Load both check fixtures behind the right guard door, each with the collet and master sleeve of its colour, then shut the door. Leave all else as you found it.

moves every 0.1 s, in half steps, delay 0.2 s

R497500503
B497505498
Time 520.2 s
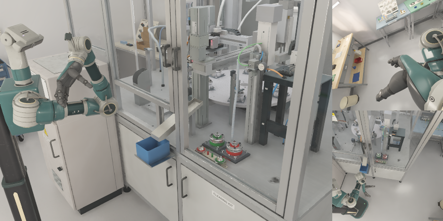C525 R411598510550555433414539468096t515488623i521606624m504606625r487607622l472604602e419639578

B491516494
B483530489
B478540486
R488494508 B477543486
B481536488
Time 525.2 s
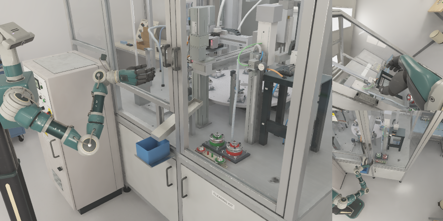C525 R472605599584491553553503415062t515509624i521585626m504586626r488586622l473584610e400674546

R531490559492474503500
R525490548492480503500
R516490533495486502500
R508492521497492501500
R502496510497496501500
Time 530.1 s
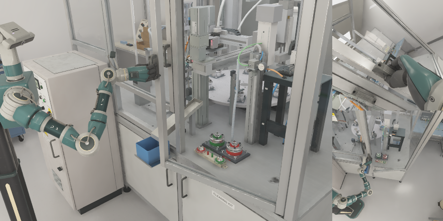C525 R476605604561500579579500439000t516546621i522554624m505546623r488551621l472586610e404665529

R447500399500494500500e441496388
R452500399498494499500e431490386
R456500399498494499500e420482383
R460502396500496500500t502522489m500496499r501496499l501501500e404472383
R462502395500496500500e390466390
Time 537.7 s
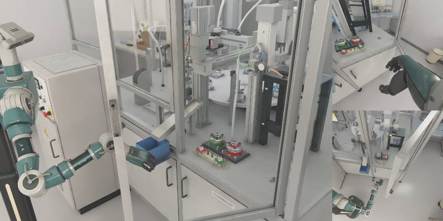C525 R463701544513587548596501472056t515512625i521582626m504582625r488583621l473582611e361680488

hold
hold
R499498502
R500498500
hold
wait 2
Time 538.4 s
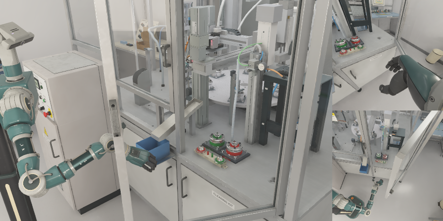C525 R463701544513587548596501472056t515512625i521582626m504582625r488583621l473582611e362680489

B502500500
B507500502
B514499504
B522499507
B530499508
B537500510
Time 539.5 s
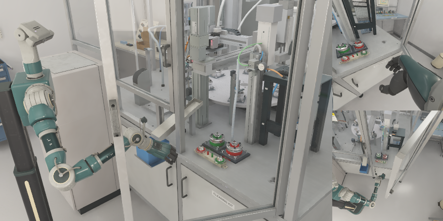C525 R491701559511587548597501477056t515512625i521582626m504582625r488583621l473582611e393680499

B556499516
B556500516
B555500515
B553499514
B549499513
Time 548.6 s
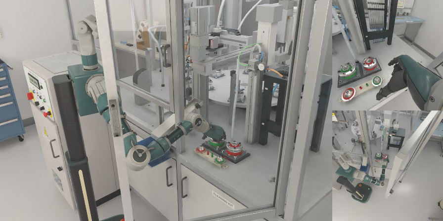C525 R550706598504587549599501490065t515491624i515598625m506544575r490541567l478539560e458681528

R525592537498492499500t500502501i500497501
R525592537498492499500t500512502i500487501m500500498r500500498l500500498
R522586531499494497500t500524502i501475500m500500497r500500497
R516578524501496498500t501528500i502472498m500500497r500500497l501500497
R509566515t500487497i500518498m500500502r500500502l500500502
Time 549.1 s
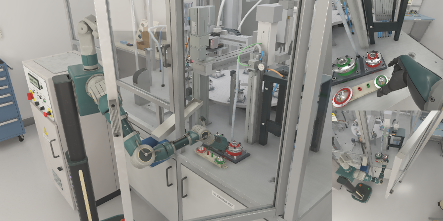C525 R556729608500587548600501498052t515500626i515590627m506544573r490540565l479539559e461687540

R504552506t500485497i499519499m500500502r500500502l500500502
R499534502t499481498i499521499m500500503r500500502
R497520501499500497500t500490499i500509499r500500501
hold
R497502501
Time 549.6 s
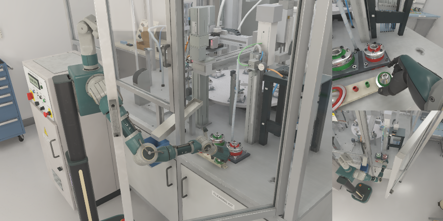C525 R559745611499587549600500500050t515502625i515591626m506544573r490540565l479539559e463690548

hold
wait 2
R495508502499500502500t500505500i500494500
R495516502t500510500i500489500
R495514502t500510500i500488500
Rt500510500i500489500
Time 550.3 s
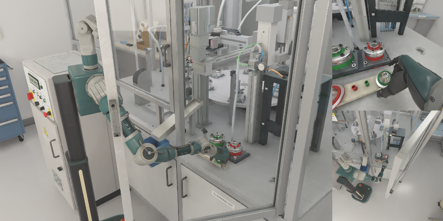C525 R559747611500587549600500500058t515497625i515596626m506544574r490540566l479539559e463691548

R497500501t500509500i500495500
Rt500498500i500499500
Rt500504500i500492500m500500499r500500499l500500499
Rt500512500i501485499m500500497r500500497l501500497
Rt500518499i501481498
Ri501483498m500500497r500500497l501501497
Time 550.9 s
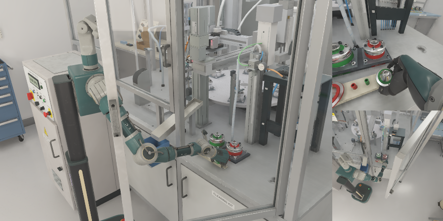C525 R559749611499587548600500500041t515507625i515583626m506544574r490540566l479539559e463691549

Rt501519498i502481497m500500497r500500497
Rm500500497r500500497l500500498
Rm500500497r500500497l500500498
Rm500500497l500500498
Rm500500497r500501497l500501498
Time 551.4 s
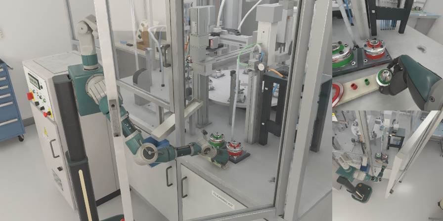C525 R559749611499587548600501500039t515509625i515581625m506544568r490540561l479540554e463691549

hold
Rm500500497l500501498
Rm500501498r500501499
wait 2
R496498500m500501499r499501499l500501500
hold
R496498500
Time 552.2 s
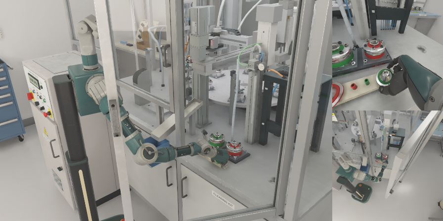C525 R558749611499587548600501500040t515509625i516581625m506545563r490542557l478541551e463691549

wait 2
R497492501
R497486501
R497474501
R498462506
R497452516502502501500
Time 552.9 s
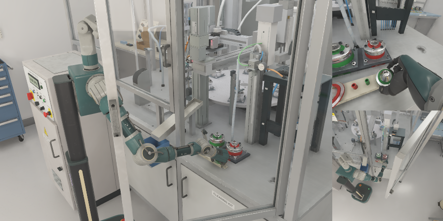C525 R558748611499588548600501500040t515509625i516582625m506546562r490542556l478542551e462691549

R498446530
R500440546500502500500
R502442555500504500500
R502452566500504500500
R502462572500504500500
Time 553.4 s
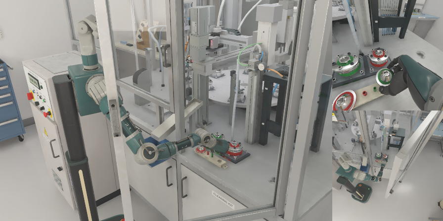C525 R559736618500587549600501499040t515509625i515581625m506546562r490542556l478542551e463691550

R501476579500506500500
R501486583500506500500t503519498r500501500e518502564
R502494586500506500500e518498569
R503496584500506500500e517496572
R500500581500506500500e513494571
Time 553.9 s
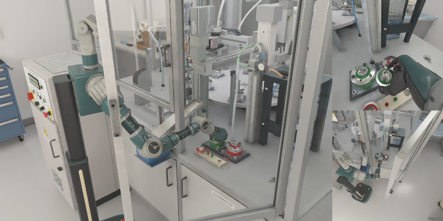C525 R560729638502587548600501494040t515509625i515581625m506546562r490543556l478542551e467692564

R502500572500506500500
R502502557
R501502544e514488532
R499502528e516488513
R498500514e514488504
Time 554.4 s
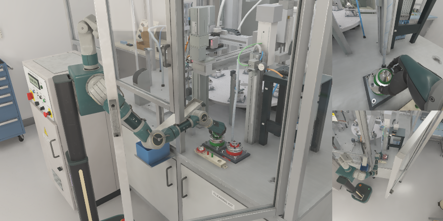C525 R562730656504587548599501489040t516509625i515581625m506546562r490543556l478542551e470690581

Re508492501
R497496501
hold
hold
hold
R499498502
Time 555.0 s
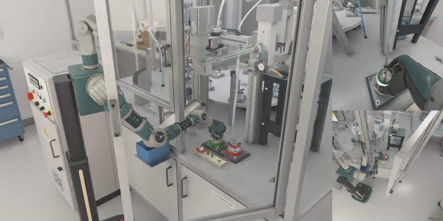C525 R562731659504587548599501489040t516509625i515581625m506546562r490543556l478542551e473689583

R501500503
R501504503498500499500
R500506500
R498508499
R498508499
R496508500
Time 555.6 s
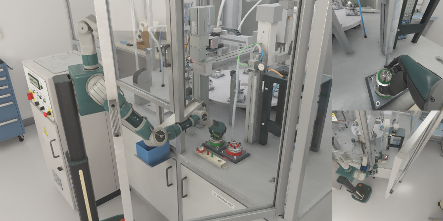C525 R563732659505588548599501489040t516509625i515581625m506546562r490543556l478542551e473688584

R497508501
R497512501
R499508502
R497506501
hold
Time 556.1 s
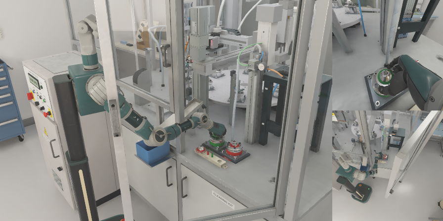C525 R563735659505588548599501489040t516508625i515581625m506546562r490543556l478542551e473688584

hold
R497498501
hold
hold
hold
hold
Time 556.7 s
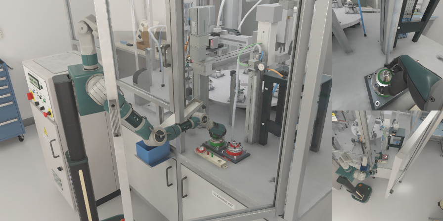C525 R563735659505588548599501489040t516508625i516581625m506546562r490543556l478542551e473688584

hold
Rt500511499i500490499
Rt500501500i500499500
Rt500499500i500501500
Rt500499500i500501500
Rt500498500i500502500
Rt500498500i500502500
Rt500493500i500510500m500499504r500499502l500499501
Rt500489500i500514500m500498507r500498506l501498505
Rt500492500m500498507r500499504l500499503
Rt499497500m500499507r500497504l501499505
Rr500498504l501499504
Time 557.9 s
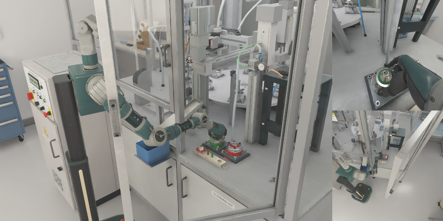C525 R563735659505588548599501489055t516498625i515593625m506544566r490542559l478541553e473688584

hold
Rm500501501l500500502
Rr500501501l500500501
R497496501m500500501r500501501
hold
R497492501
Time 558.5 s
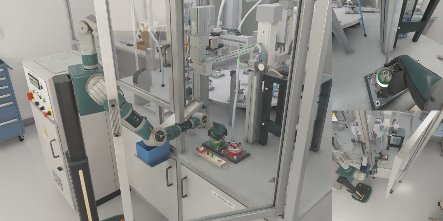C525 R563735659505588548599501489061t515495624i515598625m506544574r490540565l479540559e473688584

R496488498
R496478498
R494466498
R491458496498494499500
R482460490496488498500
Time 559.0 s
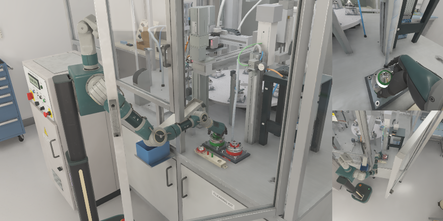C525 R562732659505588548599501489060t515495624i515598625m506543574r490540566l479539559e473688584

R470468483496480498500
R461480475494474499500
R454492471492470499500
R452500471493466497500
R450508470493464497500
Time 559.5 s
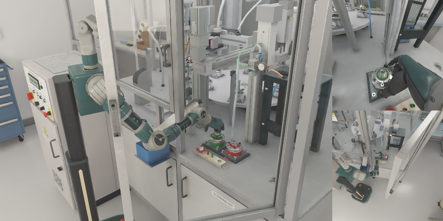C525 R556724654498590544600500505060t515495624i515598625m506543574r490540566l479539559e473689575

R451518468492464499500
R452532469492466499500
R454544470493468497500
R456554475493470497500
R464558478494474499500
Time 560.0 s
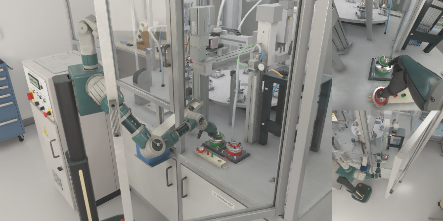C525 R543730646487593536594499535060t515495624i515598625m506543574r490540566l479539559e471688560

R474556485496482500500
R486550492498490499500
R492540499
R496528500
R496516500
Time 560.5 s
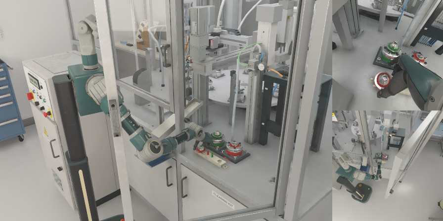C525 R536744641482594530586500551060t515495624i515598625m506543574r490540566l479539559e468689554

hold
R498500499
hold
hold
hold
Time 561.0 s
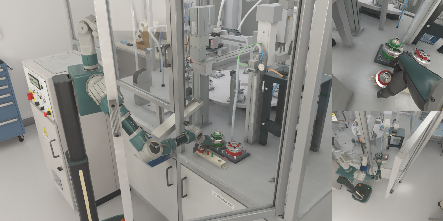C525 R536747641482594530586500551060t515495624i515598625m506543574r490540566l479539559e467689555

hold
R496506500t501502500i500497500
R494512499499500502500t501507500i500491500
R493512501t500511500i500487500
Rt500511500i500488500
Rt500511500i500495500
Rt500499500
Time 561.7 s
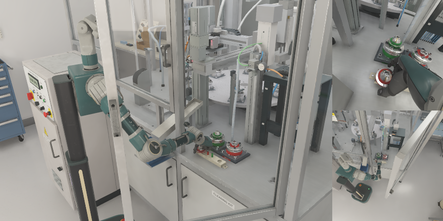C525 R536749641481594529586501551049t515502625i515588625m506543574r490540566l479539559e467690555

Rt500505500i500492500m500500499r500500499l500500499
Rt500512500i501484499m500500497r500500497l500500497
Rt501518499i502481498l501500497
Rm500500497r500500497
Rt501520498i501481497m500500497r500500497l501501498
Ri501481497m500500497l500500498
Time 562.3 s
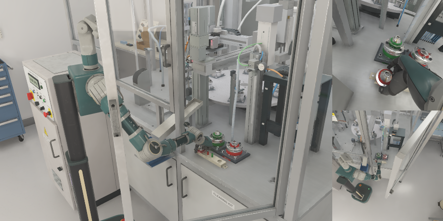C525 R536749641481594529586501551039t515508625i515581625m506543572r490540563l479540557e467690555

Rt501519498m500500497r500500497l500500498
Rm500500497l500500498
Rm500500497r500501497l500501498
hold
Rm500500497l500501498
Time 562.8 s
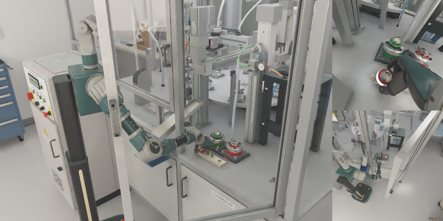C525 R536749641481594529586501551039t515509625i515581625m506544567r490540559l479540553e467690555

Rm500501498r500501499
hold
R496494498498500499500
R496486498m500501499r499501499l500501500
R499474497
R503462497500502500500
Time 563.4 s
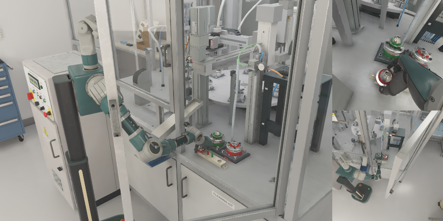C525 R535749641481594529586501551039t515509625i515582625m506544563r490542557l478541551e467690555

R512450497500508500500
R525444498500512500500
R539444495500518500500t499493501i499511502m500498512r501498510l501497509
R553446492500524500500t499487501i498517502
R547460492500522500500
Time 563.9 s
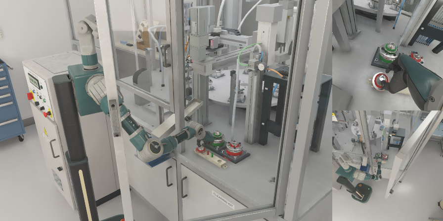C525 R539739640483594529588501547013t516526623i517563623m506545562r489542556l478542551e469688554

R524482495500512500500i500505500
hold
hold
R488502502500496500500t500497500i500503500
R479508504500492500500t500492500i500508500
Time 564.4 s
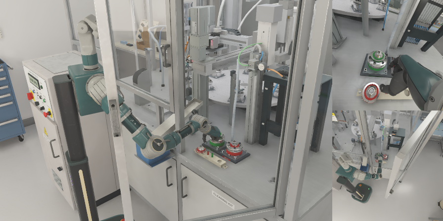C525 R548731638487594532594501534033t515513624i515580625m506543574r490540566l479539560e472686556

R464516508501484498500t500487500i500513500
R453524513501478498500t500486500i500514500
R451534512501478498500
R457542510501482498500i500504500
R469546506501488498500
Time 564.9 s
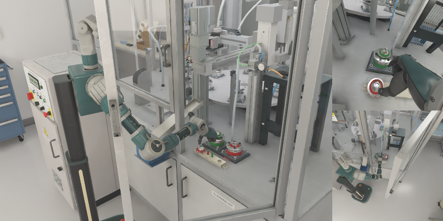C525 R542735640484594531590501544053t515501624i515594625m506543574r490540566l479539560e470687554

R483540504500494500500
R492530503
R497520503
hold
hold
